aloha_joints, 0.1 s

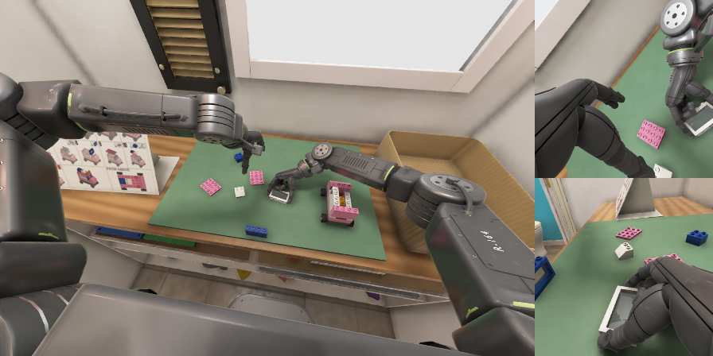R joints 72 21 -97 66 140 -62 -36, 461 23 23, -67 21 -71, 29 96 0, 42, tips 13 1 105, 13 74 106, 5 37 62, -8 34 55, -18 33 50. L joints 108 47 -105 127 63 -66 72, 473 103 182, 0 0 -100, -96 27 0, 81, tips 12 10 103, 20 -89 104, 5 -90 105, -9 -34 56, -18 -33 50. Torso joints 674. Base. Head 8 51. Camera 129 12 538, 62 9 -78, 15 -99 0
[1.891, 0.826, -1.835, 2.222, 1.107, -1.158, 1.258, 1.00, 0.012, 0.010, 0.103, 0.020, -0.089, 0.104, 0.005, -0.090, 0.105, -0.009, -0.034, 0.056, -0.018, -0.033, 0.050, 1.259, 0.368, -1.690, 1.157, 2.436, -1.075, -0.620, 0.52, 0.013, 0.001, 0.105, 0.013, 0.074, 0.106, 0.005, 0.037, 0.062, -0.008, 0.034, 0.055, -0.018, 0.033, 0.050, 0.674, 0.000, 0.000, 0.000, 0.148, 0.895]

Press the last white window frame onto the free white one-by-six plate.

[1.891, 0.826, -1.835, 2.222, 1.107, -1.158, 1.258, 1.00, 0.012, 0.010, 0.104, 0.020, -0.089, 0.105, 0.005, -0.089, 0.105, -0.009, -0.033, 0.056, -0.018, -0.033, 0.050, 1.264, 0.370, -1.692, 1.164, 2.432, -1.071, -0.615, 0.33, 0.013, 0.009, 0.106, 0.013, 0.066, 0.106, 0.005, 0.037, 0.060, -0.008, 0.034, 0.053, -0.017, 0.033, 0.048, 0.674, 0.000, 0.000, 0.000, 0.146, 0.895]
